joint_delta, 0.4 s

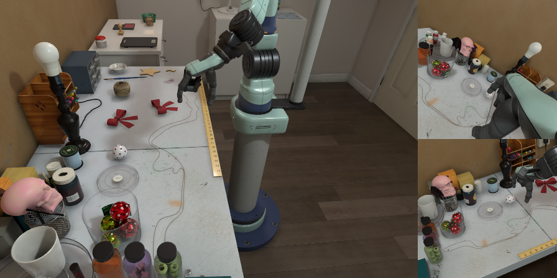R joints -98 -8 -34 124 -61 45 100, 302 320 1003, 15 17 -97, 98 7 17, 48, tips 15 4 125, 15 90 125, 6 44 75, -10 40 67, -21 39 60. Camera 355 1004 1394, -11 -78 -61, -99 11 4

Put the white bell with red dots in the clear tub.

R613626416506417322611501t500500499m500500500r500500500l500500500
